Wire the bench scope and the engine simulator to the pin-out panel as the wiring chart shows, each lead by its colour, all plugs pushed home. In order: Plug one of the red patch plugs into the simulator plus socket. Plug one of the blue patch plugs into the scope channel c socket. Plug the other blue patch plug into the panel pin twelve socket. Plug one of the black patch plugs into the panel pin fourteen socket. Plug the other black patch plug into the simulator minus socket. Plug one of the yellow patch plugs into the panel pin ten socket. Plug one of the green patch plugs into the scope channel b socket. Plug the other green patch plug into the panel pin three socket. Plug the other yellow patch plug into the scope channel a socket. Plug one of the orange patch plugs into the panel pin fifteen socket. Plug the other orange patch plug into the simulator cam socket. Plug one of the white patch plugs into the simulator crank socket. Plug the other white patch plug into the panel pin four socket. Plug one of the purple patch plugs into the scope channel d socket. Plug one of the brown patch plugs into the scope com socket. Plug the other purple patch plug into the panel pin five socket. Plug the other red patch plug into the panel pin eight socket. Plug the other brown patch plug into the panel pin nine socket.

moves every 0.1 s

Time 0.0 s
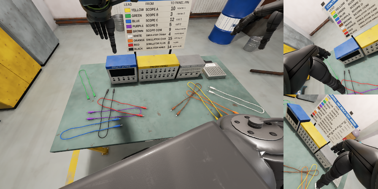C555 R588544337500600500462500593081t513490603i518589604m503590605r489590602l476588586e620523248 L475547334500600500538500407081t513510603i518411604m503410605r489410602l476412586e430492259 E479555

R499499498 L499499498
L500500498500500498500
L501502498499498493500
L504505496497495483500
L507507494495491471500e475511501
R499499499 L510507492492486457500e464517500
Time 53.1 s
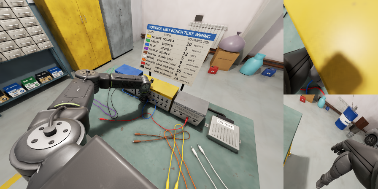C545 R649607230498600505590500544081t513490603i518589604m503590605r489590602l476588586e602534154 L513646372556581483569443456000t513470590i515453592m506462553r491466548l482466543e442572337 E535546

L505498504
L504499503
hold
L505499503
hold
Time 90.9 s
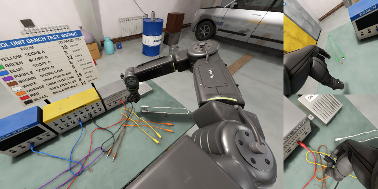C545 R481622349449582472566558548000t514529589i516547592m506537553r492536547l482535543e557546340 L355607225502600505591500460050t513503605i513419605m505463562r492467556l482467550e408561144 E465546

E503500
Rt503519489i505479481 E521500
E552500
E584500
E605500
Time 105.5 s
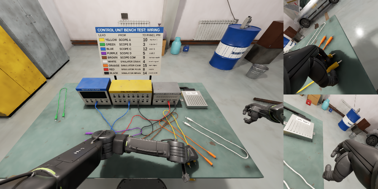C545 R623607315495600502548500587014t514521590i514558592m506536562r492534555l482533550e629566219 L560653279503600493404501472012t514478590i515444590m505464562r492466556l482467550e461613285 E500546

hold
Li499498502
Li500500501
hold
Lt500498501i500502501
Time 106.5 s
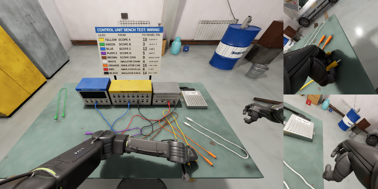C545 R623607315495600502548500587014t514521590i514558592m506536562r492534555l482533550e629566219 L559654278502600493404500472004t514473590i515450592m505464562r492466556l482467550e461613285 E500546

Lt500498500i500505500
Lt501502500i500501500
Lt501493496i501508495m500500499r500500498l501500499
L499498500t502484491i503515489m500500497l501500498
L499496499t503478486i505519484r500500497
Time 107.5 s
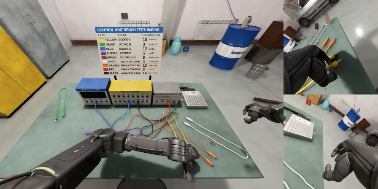C545 R623607315495600502548500587014t514521590i514558592m506536562r492534555l482533550e629566219 L559647279502600493404500471000t515471589i516453591m505463556r492466551l483467546e461611286 E500546

L489465505499484503500e503487511
L478462512498474505500m500500498r500500498l500500498e499476523
L467462519496467506500e494443547
L455466526495460507500e490410560
L447471532494456508500m500499499r500499498l500499499e487390557
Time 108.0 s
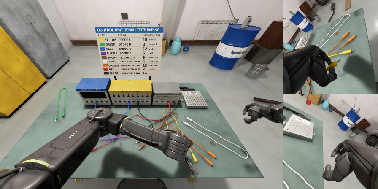C545 R623607315495600502548500588014t514521590i514558592m506536562r492534555l482533550e629566219 L546631285499599488427491432000t515471589i516453591m505463554r492466549l482467544e459594300 E500546

L440477536493454508500e482398539
L438482538491453507500e473417523
L436486538490453506500e467429512
L436490538490454504500e465435504
L436493539490454503500r499499499l500499499e465439498
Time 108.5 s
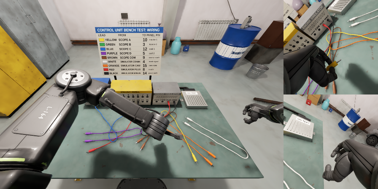C545 R623607315495600502548500588014t514521590i514558592m506536562r492534555l482533550e629566218 L519625301505597475488475404000t515471589i516453591m505463553r492465548l482466543e446558311 E500546

L436496539490453501500e463446493
L436498540490453500500e457466490
L435501539490453498500e449487488
L435505539491453497500
L435509538492453495500
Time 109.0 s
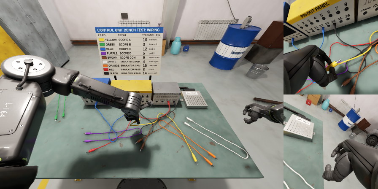C546 R623607315495600502548500588014t514521590i514558592m506536562r492534555l482533550e629566218 L492626319529592472552460424000t515471589i516453591m505463553r491465547l482465542e425545306 E500546

R499499499 L437514538493454494500
L439518538494454493500e458515481
L443525537495454493500
L448531536496454492500
L459535530497459492500
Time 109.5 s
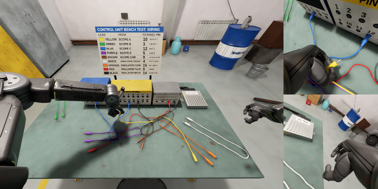C546 R623606315495600502548500588014t514521590i514558592m506536562r492534555l482533550e629566218 L468635336553585493582447479000t515471589i516453591m505463553r491465547l482465542e407552298 E500546

L473536522499465493500
L486527516500477496500
L495515514501488498500
L499505511
hold
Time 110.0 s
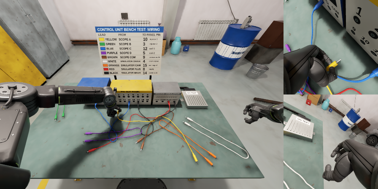C546 R623606315495600502548500587014t514521590i514558592m506536562r492534555l482533550e629566218 L463644343557582508582442502000t515471589i516453591m505463553r491465547l482465542e406560297 E500546

hold
hold
hold
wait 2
L498500499
hold
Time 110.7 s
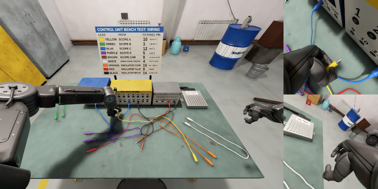C546 R623606315495600502548500587014t514521590i514558592m506536562r492534555l482533550e629566218 L463644344557582508582443501000t515471589i516453591m505463553r491465547l482465542e406560297 E500546

Lt502480487i505520483r500499500
hold
hold
L499500507501500500500e506499504
L499501516e508500505
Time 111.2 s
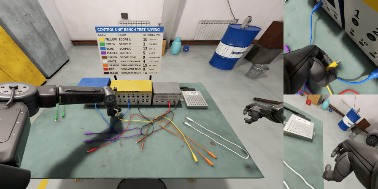C546 R623607315495600502548500587014t514521590i514558592m506536562r492534555l482533550e629566218 L462645345557582508582443501000t514471589i516453591m505463553r491464547l482465542e406560298 E500546

L499501525502500500500e512502507
L498502528502499500500e514505508
L499501526
L499501521
L499499515
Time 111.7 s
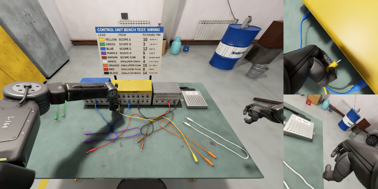C546 R623607315495600502548500587014t514521590i514558592m506536562r492534555l482533550e629566218 L462646356557582509582443501000t515471589i516453591m505463553r491464547l482465542e412562301 E500546

L499499511501500500500
L499499508
L499499506
L499499506
L499499506501500500500
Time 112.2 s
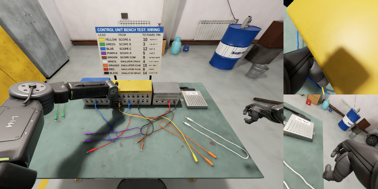C546 R623607315495600502548500587014t514521590i514558592m506536562r492534555l482533550e629566218 L462646360557582510582443501000t514471589i516453591m505463553r491464547l482465542e414563302 E500546

L500499506
L500499506
hold
L500499503
hold
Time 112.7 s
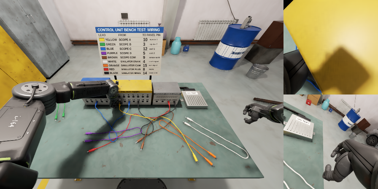C545 R623607315495600502548500587014t514521590i514558592m506536562r492534555l482533550e629566219 L462646362557582510582443500000t514471589i516453591m505463553r491464547l482465542e415564303 E500546

hold
L500498503
L501498504
L501498505
L502498506
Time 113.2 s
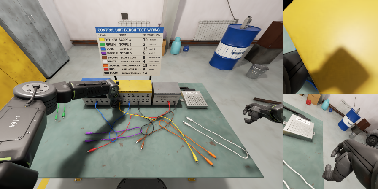C545 R623607315495600502548500587014t514521590i514558592m506536562r492534555l482533550e629566219 L462646363557582510582443501000t513470589i515453591m505463553r491464547l482465542e416564303 E500546

L502498506
L502498507
hold
L501497506
L501498505
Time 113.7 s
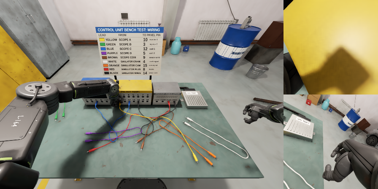C545 R623607315495600502548500587014t514521590i514558592m506536562r492534555l482533550e629566219 L462646364557582510582443501000t512470589i515453591m505463553r491464547l482465542e417564304 E500546

L500498504
L501498504
L501499505
hold
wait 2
L500499501t503489495i503512492
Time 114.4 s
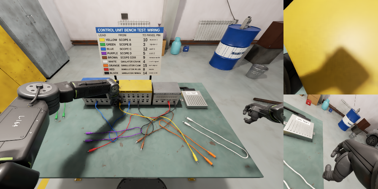C545 R623607315495600502548500587014t514521590i514558592m506536562r492534555l482533550e629566219 L462646365557582511582443501000t511470589i515453592m505463553r491464547l482465542e418565304 E500546

L499499498t501500500i500501500
Lt500501500i500499500
L499499498t500502500i500499500
L497495496t500502500i500499500
L493490493t500503500i500498500
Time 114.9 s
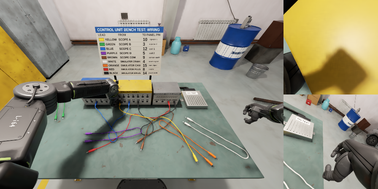C546 R623607315495600502548500587014t514521590i514558592m506536562r492534555l482533550e629566218 L462645363557581511582443500005t511473589i515450592m505463553r491464547l482465542e416564303 E500546

L490484488499503501500t501508502i499491499m500501503r500501503l500501502e488485495
L489479482499507503500t502506501m500500505l500501504e485483494
L490475473499510505500i499494499m500500505r500502506l500501503e481478491
L492471465499512506500i500499500m500500505r500500503l501501505
L493469460498513506500t501500500m500500504r500500503
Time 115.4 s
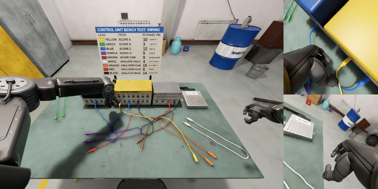C546 R623607315495600502548500587014t514521590i514558592m506536562r492534555l482533550e629566218 L458635353553585503585448491015t513480590i514442591m505463560r491465552l482467548e408556299 E500546

L494470458498514506500m500500503r500500502
L496475463498512505500m500500502
L498480470498510504500r500500501l500500501
L499488481r500500501
L499494491499503501500
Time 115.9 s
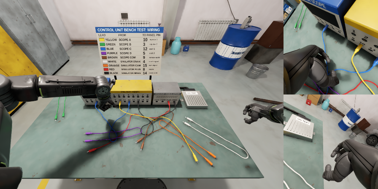C545 R623607315495600502548500588014t514521590i514558592m506536562r492534555l482533550e629566218 L456626340547588494586453479014t514479590i514442591m505463562r491466555l482467550e401549293 E500546

hold
Lr500501501
hold
L499499499e502496501
L500492499e503489501
L500485499e505482501
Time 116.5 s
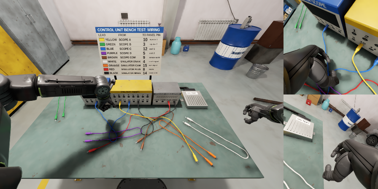C546 R623607315495600502548500587014t514521590i514558592m506536562r492534555l482533550e629566218 L456625339547588494586453479014t514479590i514442591m505463562r492467556l482467550e401547293 E500546

L500480499e503482499
L499480499
L499486499
hold
L499498499
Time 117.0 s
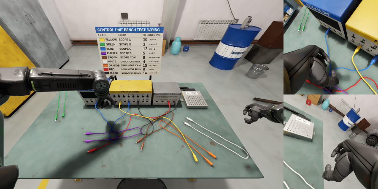C545 R623607315495600502548500587014t514521590i514558592m506536562r492534555l482533550e629566218 L457618339547588494586453479014t514479590i514442591m505463562r492467556l482467550e401542292 E500546

hold
hold
B499504495
B498515482
B497529465
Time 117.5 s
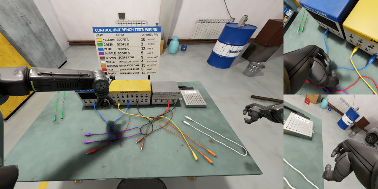C546 R622608314495600502548501588014t514521590i514558592m506536562r492534555l482533550e629566220 L456618339546588494586453479014t514479590i514442591m505463562r492467556l482467550e399542291 E500546

B495542450
B495549441
B495551439
B495546444
B496536456
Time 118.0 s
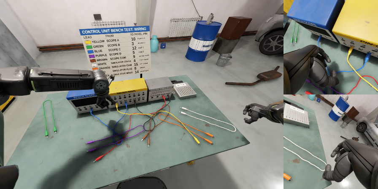C545 R624606315496600502548500587014t514521590i514558592m506536562r492534555l482533550e632566222 L457618340547588494585453479014t514479590i514442591m505463562r492467556l482467550e403542291 E500546

B498521474
hold
hold
hold
hold
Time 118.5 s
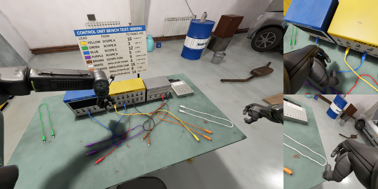C546 R623607315495600502548500587014t514521590i514558592m506536562r492534555l482533550e628566218 L456618339547588494586453479014t514479590i514442591m505463562r492467556l482467550e400542292 E500546

hold
hold
hold
hold
hold
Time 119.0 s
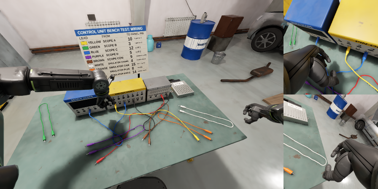C546 R623607315495600502548500587014t514521590i514558592m506536562r492534555l482533550e629566218 L457618339547588494586453479014t514479590i514442591m505463562r492467556l482467550e401542292 E500546

hold
hold
L493500488499510503500e500489497
L486500477498521507500t500499500e494486491
L470503469497531509500e482489481
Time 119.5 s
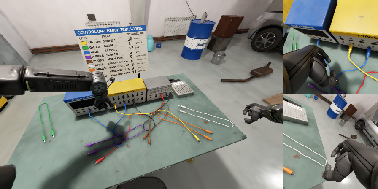C546 R623607315495600502548500588014t514521590i514558592m506536562r492534555l482533550e629566218 L453618334541590486584457466014t514479590i514442591m505463562r492467556l482467550e400539291 E500546

L456507468497537509500e470501471
L444511472497540507500e461511461
L439514476497542504500
L437515480499542500500
L436516483501542496500e459534435
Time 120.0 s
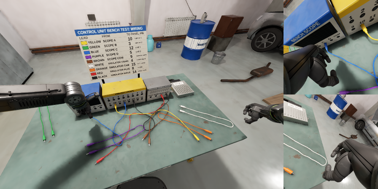C546 R623607315495600502548500588014t514521590i514558592m506536562r492534555l482533550e629566218 L428623323519591464551460424014t514479590i514442591m505463562r492467556l482467550e384543273 E500546

L436516485503541493500e464540430
L434517487505540490500e474535433
L433518489508540488500
L433519492511540486500
L433520495514540485500
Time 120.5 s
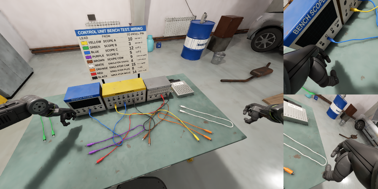C545 R623607315495600502548500588014t514521590i514558592m506536562r492534555l482533550e629566219 L399632318513592464489465407014t514479590i514442591m505463562r492467556l482467550e374557245 E500546

L433522499516540485500
L435524506517540486500
Re500499500 L439525513518539488500e510513545
L453522521518535491500e516524554
L469519523515529493500e522534553
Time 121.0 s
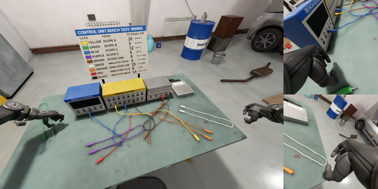C545 R623607315495600502548500588014t514521590i514558592m506536562r492534555l482533550e630566219 L373642322515597479434494425014t514479590i514442591m505463562r492467556l482467550e376562255 E500546

L486512516510518496500
L496506507
hold
hold
hold
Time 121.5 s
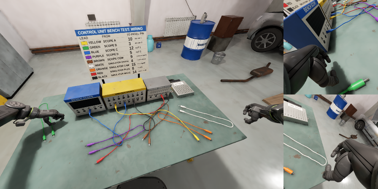C545 R623607315495600502548500587014t514521590i514558592m506536562r492534555l482533550e629565219 L371645326516597483426500433014t514479590i514442591m505463562r492467556l482467550e380569265 E500546

hold
hold
hold
L501499499
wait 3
L496501487500501500500t500498499i500502499
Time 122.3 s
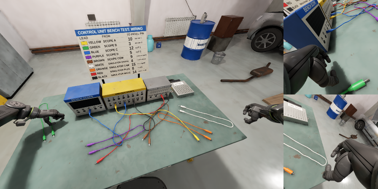C545 R623607315495600502548500587014t514521590i514558592m506536562r492534555l482533550e629565219 L371645325515597483426500433013t514479590i514442591m505463562r492467556l482467550e380569264 E500546

L492504476t501492497i501507497m500500498r500499498l500500499
L490506470500501500500t500498499i500502499m500501500r500499500l501500500
L492508472t501493498i501507498m500500499r500500498l500500499
L493510477500501500500t500503502i500498502m500500501r500500501l500500501
L494512481500502500500
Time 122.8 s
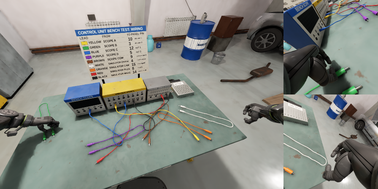C545 R623607315495600502548500587014t514521590i514558592m506536562r492534555l482533550e630565219 L368649315515597483425500434006t515474589i515447590m505464561r492466555l482467550e377568257 E500546

L496513487i499496502r500500501
L498514493
L500513497
L500510499e503511502
L501506499
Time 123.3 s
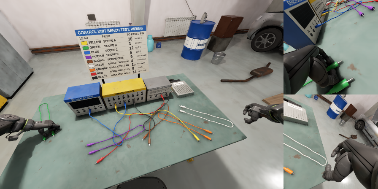C545 R623607315495600502548500587014t514521590i514558592m506536562r492534555l482533550e630565219 L367654312515597483424500435010t515477590i514444592m505463562r492466555l482467550e378571258 E500546

hold
hold
hold
L500499499t500498500i500503500
L500498499t500495500i500505500
hold
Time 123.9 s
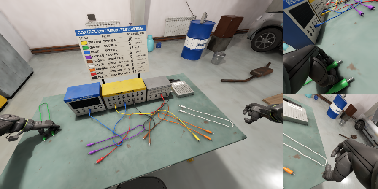C545 R623607315495600502548500587014t514521590i514558592m506536562r492534555l482533550e630565219 L367654312515597483424500435007t514475590i515447592m505464562r492466555l482467550e378572257 E500546

L500498500i501505500
Li501505500
Lt500501500i500501500
L500498499t501494496i501507495m500500499r500500499l500500499
L500497499t502485491i503514490m500500497r500500497l501500498
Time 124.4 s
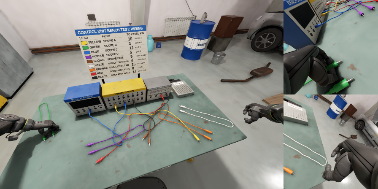C545 R623607315495600502548500587014t514521590i514558592m506536562r492534555l482533550e630565219 L367654312515597483424500435003t514472590i515451591m505464562r492466555l482467550e378572257 E500546

L500496499t503479486i505519485
Lt503481488i504518488m500500497l501500498
Lt503480488i504519487m500500497r500500498l501500498
Lr500500498
Lm500500497r500500498l500500498
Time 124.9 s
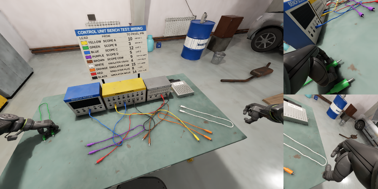C545 R623607315495600502548500587014t514521590i514558592m506536562r492534555l482533550e630565219 L367653312515597483424500435000t515470589i516453591m505463557r492466552l483467547e378571257 E500546

Lt503480487r500500498l500500498
L500496499
L500491499m500500498r500500498l500500498
L500484498
L499478498500498500500
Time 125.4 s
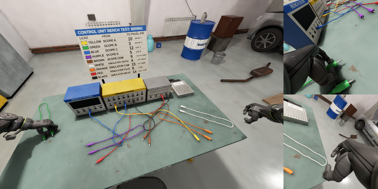C545 R623606315495600502548500587014t514521590i514558592m506536562r492534555l482533550e630565219 L367650312515597483424500435000t515470589i516453591m505463554r492466549l482467544e377570255 E500546

L500476498501492501500i504520485m500499499r500499499l500499499
L502477498502484503500
L508476498502473504500
L514474498502464504500
L520474498502459502500r500499499l500499499
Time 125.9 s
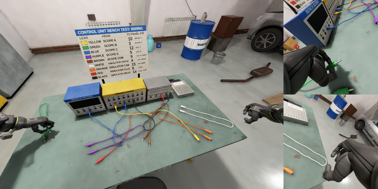C545 R623606315495600502548500587014t514521590i514558592m506536562r492534555l482533550e630565219 L369640312514598488446498416000t515470589i516453591m505462553r492465548l482466543e373560240 E500546

L525476498501457499500
L528481499500458496500
L529485501499459494500
L529489502498462492500
L529491502496464490500
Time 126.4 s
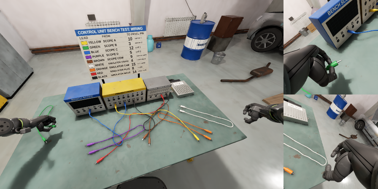C545 R623607315495600502548500587014t514521590i514558592m506536562r492534555l482533550e629565219 L380632312522598498507497400000t515470589i516453591m505462553r492465547l482465542e373550227 E500546

L529494502495464488500
L530496502493462486500
L530499503492459485500
L531501503490458484500
L530504504489458484500
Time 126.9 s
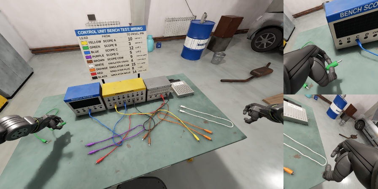C545 R623607315495600502548500587014t514521590i514558592m506536562r492534555l482533550e629565219 L394631314541591506559479422000t515470589i516453591m505462553r492465547l482465542e373550228 E500546

L531506505488459484500
L530510506488459484500
L529514506487458485500
L525518507488458487500
L521522508489458488500
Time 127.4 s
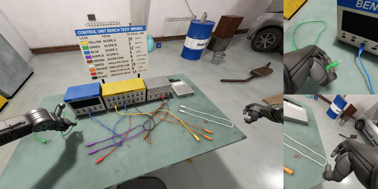C545 R623607315495600502548500587014t514521590i514558592m506536562r492534555l482533550e629565219 L408636317553582521584452476000t515470589i516453591m505462553r492465547l482465542e373559240 E500546

L515523509490460490500
L509521508492465493500
L503516508495474496500
L500510509497486498500
L498504509
